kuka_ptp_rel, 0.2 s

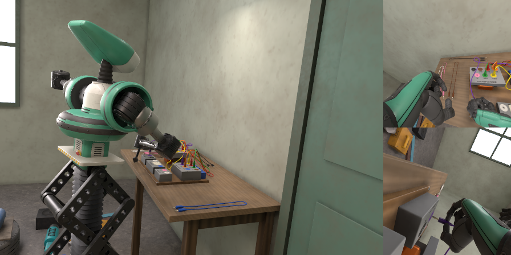R joints 55 -4 -92 79 -20 -38 1, 467 278 97, 93 14 -33, -15 99 -1, 0, tips 18 35 106, 20 56 108, 7 45 62, -10 44 55, -22 42 50. L joints 53 105 -46 126 86 -50 51, 429 355 273, 7 -29 -95, -97 -25 0, 10, tips 17 -29 106, 18 -65 108, 7 -43 74, -10 -40 66, -21 -39 60. Torso joints 308. Base. Camera -547 -1259 545, 64 75 -16, 76 -64 9

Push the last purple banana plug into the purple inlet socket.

R: PTP_REL {A1 -0.35, A2 -0.09, A3 0.00, A4 -0.46, A5 -0.57, A6 0.33, A7 0.29}
